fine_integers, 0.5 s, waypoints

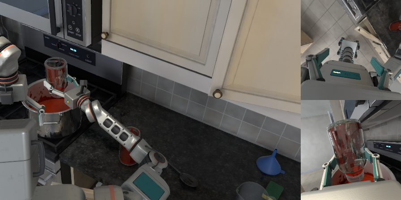R 782 -90 1245, 79 61 9, 62 -79 0, 95. L 344 10 1368, 0 0 -100, 0 -100 0, 144. Camera -500 -202 2115, 77 -21 -60, -18 -98 10
78168,-9038,124507,-17423,-5967,-19111,9513,34418,1008,136751,31412,-6,-27,14400

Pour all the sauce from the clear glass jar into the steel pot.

77877,-8830,125345,-17451,-6005,-19076,7509,34246,1069,136801,31414,-8,1,14400
